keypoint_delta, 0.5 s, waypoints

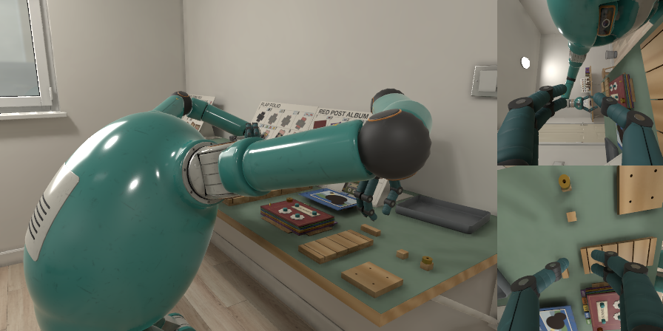R 294 289 765, 0 100 2, -90 1 -44, 32, tips 0 -26 146, 12 24 147, -12 24 147. L 17 204 1164, 1 -3 -100, 9 100 -3, 39, tips 0 29 146, 12 -28 146, -12 -28 147. Base. Camera 378, 0 24 97, 100 0 0

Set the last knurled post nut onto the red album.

R568517405486499514521500485t500500500i500500500m500500500 L500500500500496500501505500t500500500i500500500m500500500 B500500500
